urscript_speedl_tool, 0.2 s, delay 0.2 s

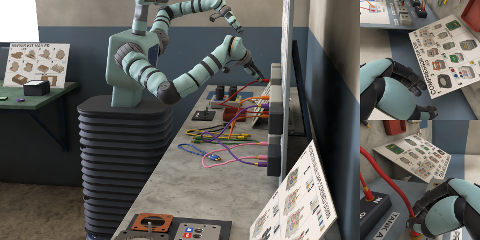R 310 386 1887, 64 76 -12, 18 0 98, 5, tips 13 31 104, 18 48 105, 3 49 106. L 309 272 2602, 61 79 10, -16 0 99, 27, tips 13 -19 104, 18 -59 105, 3 -59 105. Base. Camera 659, 0 28 96, 100 2 0

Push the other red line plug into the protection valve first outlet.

speedl(in_tool([-0.014, 0.000, 0.000, 0.00, 0.00, 0.00]), a=5) # right
rq_move(255) # right
set_thumb([0.000, 0.000, 0.000]) # right
set_index([0.000, 0.000, 0.000]) # right
set_middle([0.000, 0.000, 0.000]) # right
speedl(in_tool([0.000, 0.000, 0.000, 0.00, 0.00, 0.00]), a=5) # left
rq_move(169) # left
set_thumb([0.000, 0.000, 0.000]) # left
set_index([0.000, 0.000, 0.000]) # left
set_middle([0.000, 0.000, 0.000]) # left
set_base([0.000, 0.000, 0.00])
